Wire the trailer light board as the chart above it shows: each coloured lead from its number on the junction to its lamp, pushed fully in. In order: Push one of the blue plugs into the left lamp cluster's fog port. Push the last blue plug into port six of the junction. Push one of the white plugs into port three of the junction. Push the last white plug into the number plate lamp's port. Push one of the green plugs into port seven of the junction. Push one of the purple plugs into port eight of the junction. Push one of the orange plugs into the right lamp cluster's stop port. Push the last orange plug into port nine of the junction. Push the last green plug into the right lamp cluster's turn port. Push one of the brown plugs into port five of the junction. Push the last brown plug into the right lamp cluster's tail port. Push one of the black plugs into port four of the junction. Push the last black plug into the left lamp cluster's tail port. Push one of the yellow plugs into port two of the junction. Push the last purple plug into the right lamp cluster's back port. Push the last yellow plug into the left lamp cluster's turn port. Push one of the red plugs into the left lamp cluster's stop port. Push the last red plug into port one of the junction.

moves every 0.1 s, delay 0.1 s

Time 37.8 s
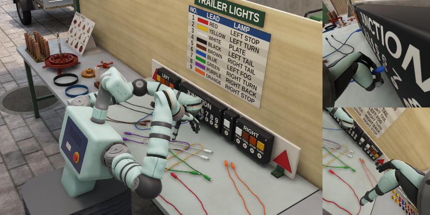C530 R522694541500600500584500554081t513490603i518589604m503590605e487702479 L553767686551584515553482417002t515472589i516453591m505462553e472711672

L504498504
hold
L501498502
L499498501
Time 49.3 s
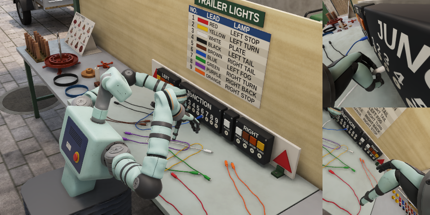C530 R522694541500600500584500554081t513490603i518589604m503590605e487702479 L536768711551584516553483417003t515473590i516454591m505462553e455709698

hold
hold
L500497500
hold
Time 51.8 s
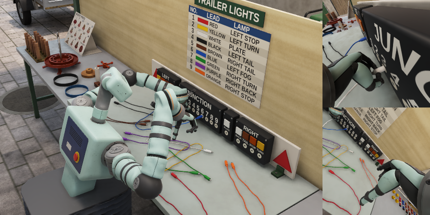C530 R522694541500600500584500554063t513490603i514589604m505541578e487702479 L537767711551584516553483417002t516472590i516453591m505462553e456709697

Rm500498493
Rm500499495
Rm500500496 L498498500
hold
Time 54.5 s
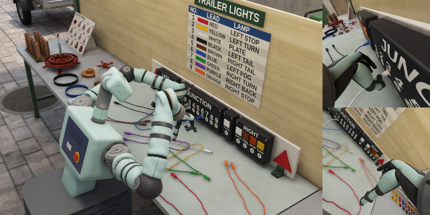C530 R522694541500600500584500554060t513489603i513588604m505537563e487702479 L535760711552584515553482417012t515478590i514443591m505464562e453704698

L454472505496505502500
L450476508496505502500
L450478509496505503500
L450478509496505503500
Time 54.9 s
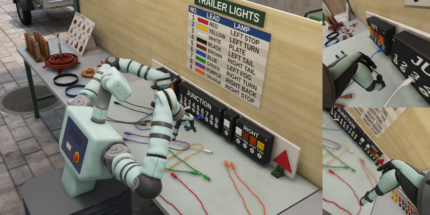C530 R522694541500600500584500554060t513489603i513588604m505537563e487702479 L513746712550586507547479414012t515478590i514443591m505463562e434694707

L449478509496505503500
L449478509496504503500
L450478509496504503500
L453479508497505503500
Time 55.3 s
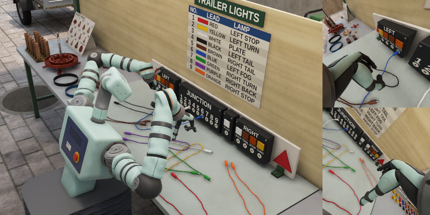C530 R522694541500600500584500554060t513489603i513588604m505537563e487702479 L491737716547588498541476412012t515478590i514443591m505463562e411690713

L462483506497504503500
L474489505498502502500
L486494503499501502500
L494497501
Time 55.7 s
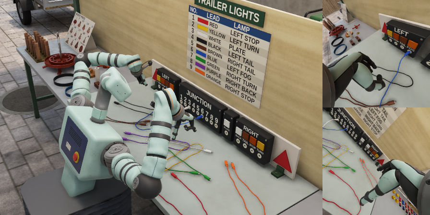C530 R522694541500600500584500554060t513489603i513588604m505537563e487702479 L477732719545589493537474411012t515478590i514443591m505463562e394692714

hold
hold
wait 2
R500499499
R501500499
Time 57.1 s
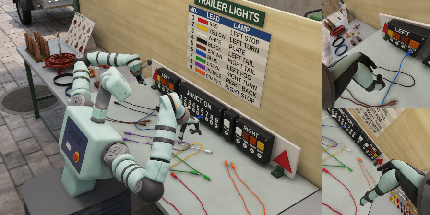C530 R528697540503600499583498555060t513489603i513588604m505537563e489706479 L477731719544590492538474411012t515478590i514443591m505463562e393692714

R514507499498499496500e508508502 L499498500
R515508500497499496500e508508502
R515510501497498496500e509510502
R516510502497497495500e510510503
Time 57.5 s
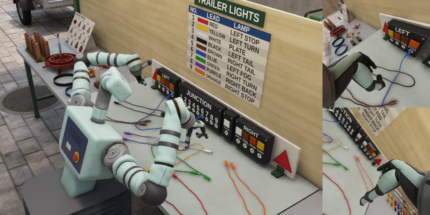C530 R534702539509600496582495557060t513489603i513588604m505537563e492710479 L476731719544590492538474411012t515478590i514443591m505463562e393692714

R518510502496497494500e510510503
R519511503496497494500e512510505
R519511505495496494500e512510505
R519511507494496493500e513509506
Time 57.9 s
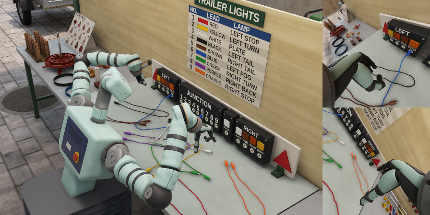C530 R542706540516598491579493560060t513489603i513588604m505537563e497715480 L476731719544590492538474411012t515478590i514443591m505463562e393692714

R520511508493496492500e514509507
R521509510493495491500e514508508
R521509512492494491500e514506509
R521508513490493490500e515506510
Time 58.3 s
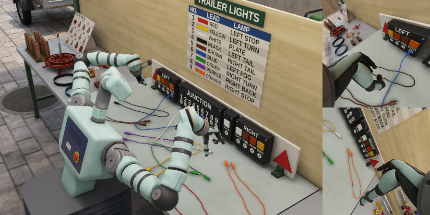C530 R552712543527595483574491566060t513489603i513588604m505537563e502719483 L477731719544590492538474411012t515478590i514443591m505463562e393692714

R521506514490493489500e515504511
R520505516489493488500e515502512
R519503517488493487500e516501514
R519500518487492487500e515500513
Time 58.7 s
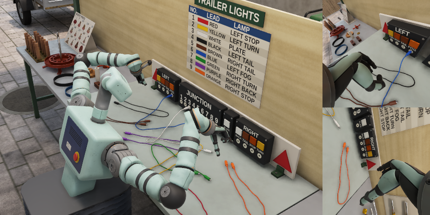C530 R563715549543586473566491575060t513489603i513588604m505537563e509721488 L477731719544590493538474411012t515478590i514443591m505463562e393692714

R519498519486491486500e514497514
R518496520485491485500e514497514
R516494521486491485500e514497515
R514493526490490486500e515501515
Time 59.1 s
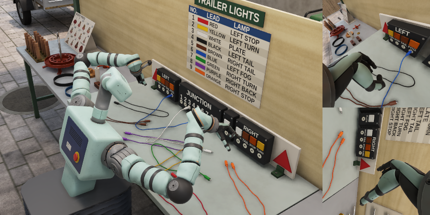C530 R573715557563568463554496584060t513489603i513588604m505537563e515720493 L477731719544590493538474411012t515478590i514443591m505463562e393692714

R512494536499488491500e519505520
R507495553510484498500e524511526
R497494575521478506500e530516537
R483487596530472512500e533515549
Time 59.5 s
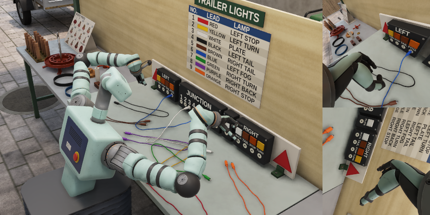C530 R580712575579555473537493593060t513489603i513588604m505537562e523721502 L476731719544590493538474411012t515478590i514443591m505463562e393692714

R468474610537470516500e531507558
R463462606541473519500e523495554
R472458581541479519500e511486535
R489463549539486518500e503487514
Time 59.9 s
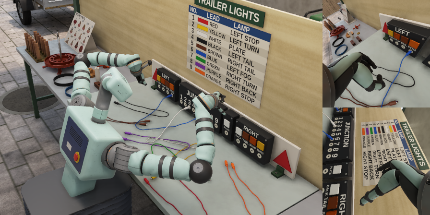C530 R570703622564568535506450586060t513489603i513588604m505537562e536722524 L477731719543590493538474411012t515478590i514443591m505463562e393692714

R503468522537489517500e499490501
R509473506534489515500e497494493
R509477495530487513500e495492489
R505482488526483512500
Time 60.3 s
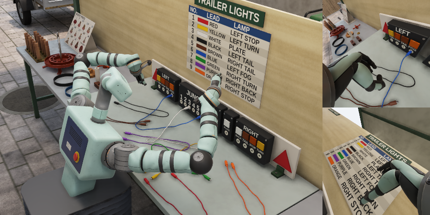C530 R568688637539550578510414550060t513489603i513588604m505537562e535716526 L476731719544590492538474411012t515478590i514443591m505463562e393692714

R500487482522479510500e494493489 Le503499500
R495491476517477507500e494493490
R488496474510476500500
R482500477504477486500
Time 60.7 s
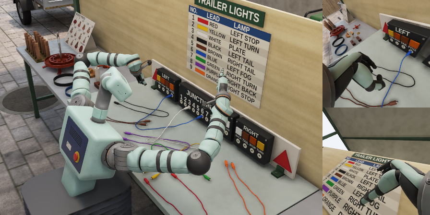C530 R568681631507524597513404523060t513489603i513588604m505537562e532712520 L476731719544590492538474411012t515478590i514443591m505463562e393692714

R475503485500482466500e501492507
R473507497499490446500e504491514
R477507508501496432500e507491522
R483505515505498426500e506489525
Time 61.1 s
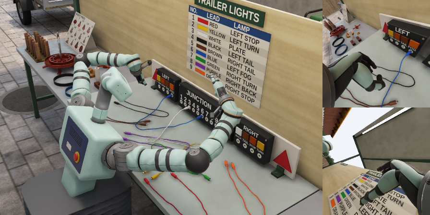C530 R558684624494525597460411520060t513489603i513588604m505537562e532708520 L477731719544590493538474411012t515478590i514443591m505463562e393692714

R489503518508498426500
R493501518509496428500
R496501517508493432500
R497504516505489436500
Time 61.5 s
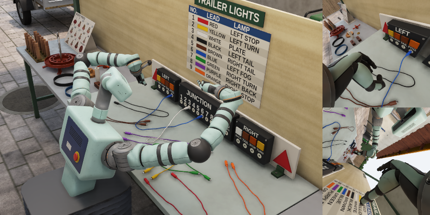C530 R554685632512510599401496512060t513489603i513588604m505537562e534704530 L476731719544590492538474411012t515478590i514443591m505463562e393692714

R497510518500485440500
R496521519492482447500
R492536519480480456500
R489546514469481468500e489475544
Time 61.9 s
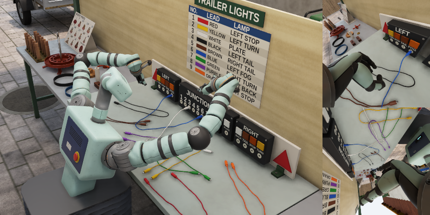C530 R552691640493506600436576491060t513489603i513588604m505537562e534697542 L476731719544590493538474411012t515478590i514443591m505463562e393692714

R489546505464487479500e485474543
R491538496464494486500e483478538
R495528489466500488500e483481535
R498518485469503489500e482483531
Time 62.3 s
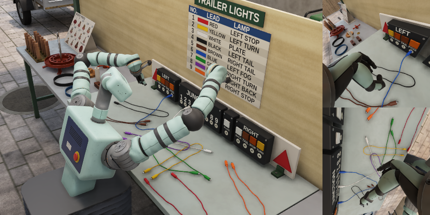C530 R548712643483557580471575440060t513489603i513588604m505537562e528687559 L476731719544590492538474411012t515478590i514443591m505463562e393692714

R500511482471505489500e481484529
R502505481474507489500e481486526
R505500480476508488500
R508498479478508487500
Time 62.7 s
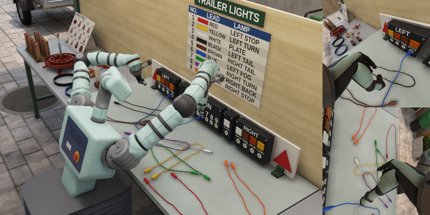C530 R549718636497585553477551417060t513489603i513588604m505537562e520679570 L476731719544590492538474411012t515478590i514443591m505463562e393692714

R510497478480508487500
R513497477482507487500
R515496477483506487500
R515496477484505487500e494501511
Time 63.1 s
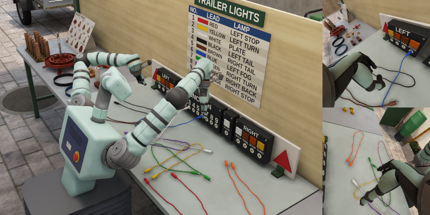C530 R554718625521596519473524407060t513489603i513588604m505537562e513675576 L476731719544590492538474411012t515478590i514443591m505463562e393692714

R514496479485505488500e497503509
R512495481487504490500e497502509
R510494483489503491500e497502508
R508495486491502493500
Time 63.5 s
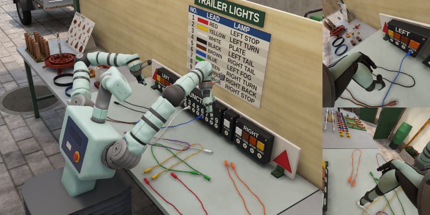C530 R561716617537593498470510405060t513489603i513588604m505537562e511674579 L476731719544590492538474411012t515478590i514443591m505463562e393692714

R506496489493502495500
R504497492495501496500
R501498495
R499498497
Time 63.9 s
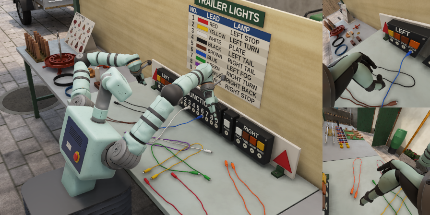C530 R565714611545588484467500406060t513489603i513588604m505537562e509673581 L476731719544590492538474411012t515478590i514443591m505463562e393692714

hold
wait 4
R499498497
R499498496
hold
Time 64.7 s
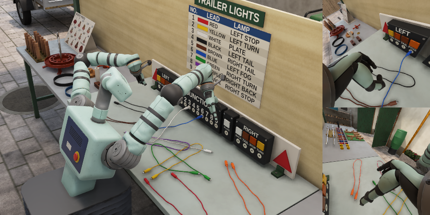C530 R565714611546587484467500406060t513489603i513588604m505537562e509673580 L476731719544590492538474411012t515478590i514443591m505463562e393692714

hold
hold
R498504501t500505501i500494501
R495511503t500509500i500489495
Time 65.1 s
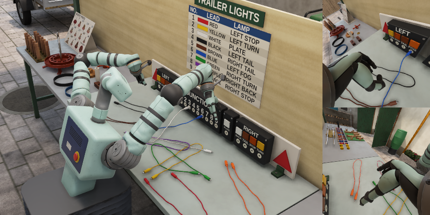C530 R564714610546587484467500406060t513490603i513587604m505537562e509673580 L476731719544590492538474411012t515478590i514443591m505463562e393692714

R492522506t500512495i500488491
R490532510t500513489i500491489
R488540513t500512487i500492489
R486546515t500511491i500491494e519528510
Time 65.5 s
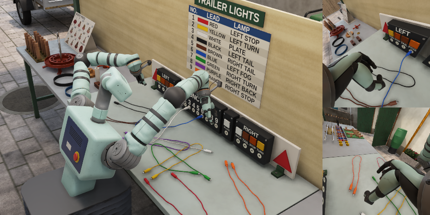C530 R561724614546587484467500406040t513503600i513573598m505537562e512676581 L476731719544590492538474411012t515478590i514443591m505463562e393692714

R485547516t500502499i500499499
R485547515t500508499i501493498m500500498
R485547515t500501498i500497499m501500500
R485547515i500499498
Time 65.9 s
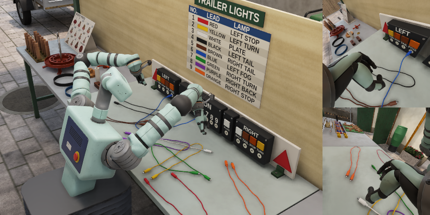C530 R555745621546587484467500406028t513511593i513567593m505537562e519688585 L476731719544590492538474411012t515478590i514443591m505463562e393692714

R489545512t500501499i500501500m500500501
R495542508t500505499i501494499m500500499
R502533503t501511498i502487496m500500497
R506523498t500499500i500499500m500500501
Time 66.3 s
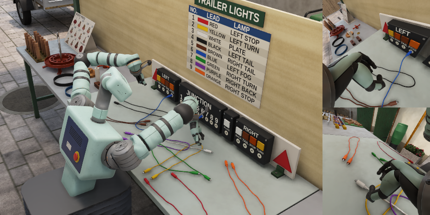C530 R551768628546587484467499406021t513516590i514561591m505537562e522702592 L476731719544590492538474411012t515478590i514443591m505463562e393692714

R506513496t500497500i499505501m500500501
R504506497t500495501
R501502498
hold
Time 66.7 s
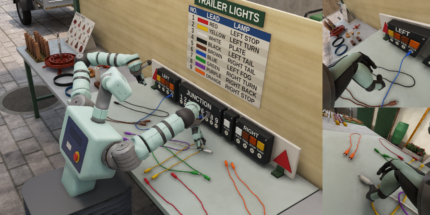C530 R554773627546588484467500406022t513515590i514563591m505537562e524708592 L476731719544590492538474411012t515478590i514443591m505463562e393692714

hold
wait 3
R505504497500503500500t500502500i500497500
R511510495500506500500t501505500i501495500
R512512496500507500500
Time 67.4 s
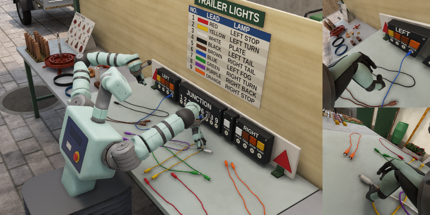C530 R555774627545587483465500406022t514515591i514563591m505537562e524709593 L476731719544590492538474411012t515478590i514443591m505463562e393692714

R509511496500506500500t500504500i500496500
R505508497
R501504498t500502500
Rt499499500i500498500
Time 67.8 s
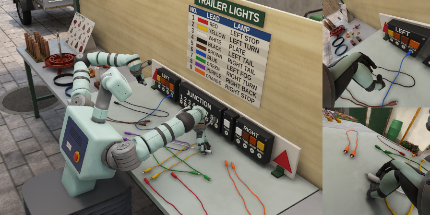C530 R559780626544588479458500409015t514520590i514558591m505537562e524715594 L476731719544590492538474411012t515478590i514443591m505463562e393692714

Rt500504499i501494498m500500499
Rt500510497i502489496m500500497
Ri501491496
Rt499499501i499505502m500500502
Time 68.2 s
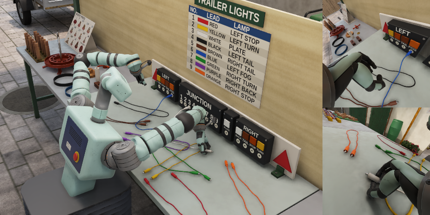C530 R559780626544588480458500409012t515521590i515554590m505537561e524715594 L476731719544590492538474411012t515478590i514443591m505463562e393692714

Rt499494503i499509504m500500503
Rm500500504
Rt500504499i501493498m500500501
Rt501513495i503485493m500500498
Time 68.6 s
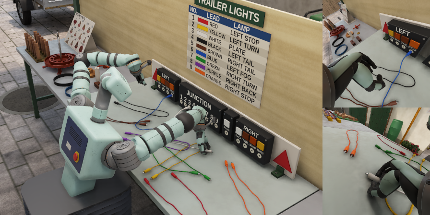C530 R559780626544587480458500409010t515523590i515556591m506537561e524715594 L476731719544590492538474411012t515478590i514443591m505463562e393692714

Rt501518492i503481490
Rt501515493i502486493m500500497
hold
Rt502515493i502487493m500500497
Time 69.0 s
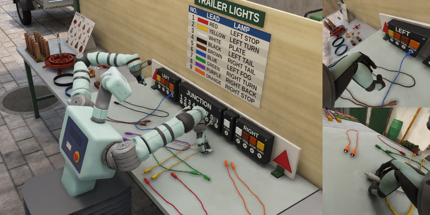C530 R559780626544588480458500409002t515528588i517548589m506537559e524715594 L476731719544590492538474411012t515478590i514443591m505463562e393692714

Ri502486492
Rm500500497
hold
hold
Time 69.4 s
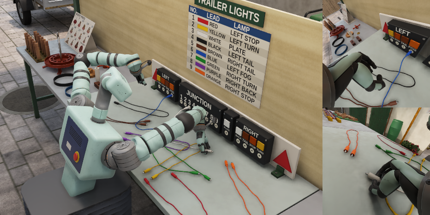C530 R559780626544587479458500409001t515529589i516548590m506537556e524715594 L476731719544590492538474411012t515478590i514443591m505463562e393692714

R500495497i503485491m500501498
R500488497501498499500
R499478499501494499500t501510495i502488493
R499469500501491499500t501506497i502492496m500501498e500481492
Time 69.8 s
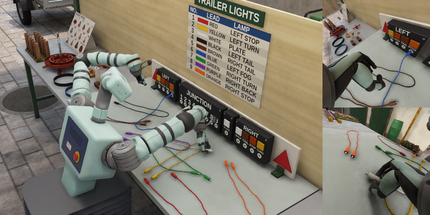C530 R559778626545587480459500409001t515529589i515548590m506537553e525713593 L476731719544590492538474411012t515478590i514443591m505463562e393692714

R501465501502487499500t500504498i501494497m500500499
R503466502503483498500
R504470503503482498500
R504474503503482498500t501508498i501492497
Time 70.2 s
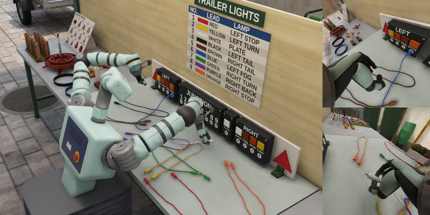C530 R560766627548587490475503403003t515528589i516548590m506538552e525702588 L476731719544590492538474411012t515478590i514443591m505463562e393692714

R504480504503482499500
R504486505503482499500
R505493504503481499500t501508497
R505499504504481499500
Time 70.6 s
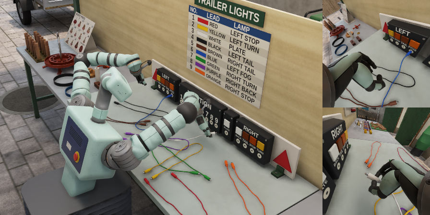C530 R562756630551586511506509401003t515528590i515548591m506538552e525694581 L476731719544590492538474411012t515478590i514443591m505463562e393692714

R506504504504482499500
R507509505503482500500
R510514507503482500500
R513516509504484500500t501509496i502491495
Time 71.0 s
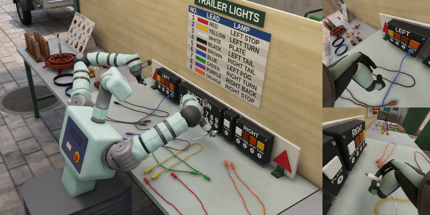C530 R565758633546584529534513407003t515528590i515548591m506538552e529695574 L476731719544590492538474411012t515478590i514443591m505463562e393692714

R515516509503488500500t501511495i502489494
R516514508502493500500t502513493i503488492
R515511508501496500500t502515493i502486491
R513507508501497500500t502516491i501485489
